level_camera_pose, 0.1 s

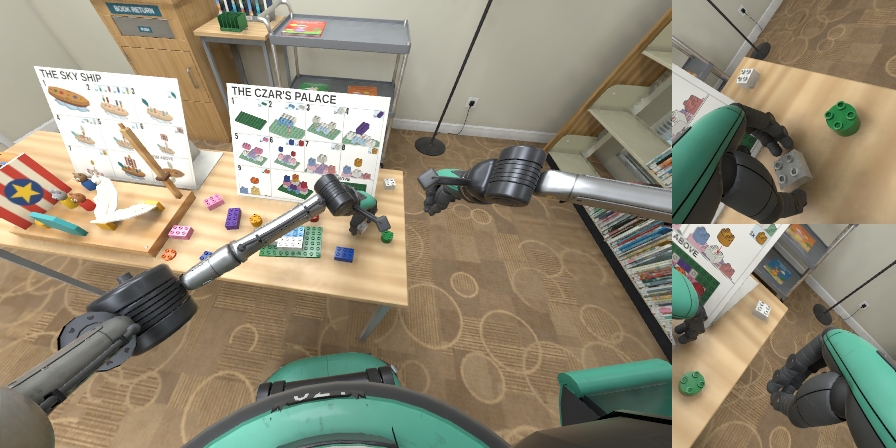R 227 396 327, 0 100 0, 3 0 100, 0, tips 15 41 124, 24 50 125, 6 50 125, -10 41 60, -21 40 55. L 77 506 359, 0 100 -1, -61 -1 -79, 44, tips 15 -17 125, 24 -76 125, 6 -76 126, -10 -40 66, -22 -39 60. Base. Camera 529, 1 81 58, 100 -2 0
R557599332500600500503500600000t500500500i500500500m500500500r500500500l500500500 L519627340500600499439499421044t500500500i500500500m500500500r500500500l500500500 B500500500

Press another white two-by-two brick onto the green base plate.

Rt500503499i499499499m501498499r499501500 L519627340500600499439499421045m500499500l501500499
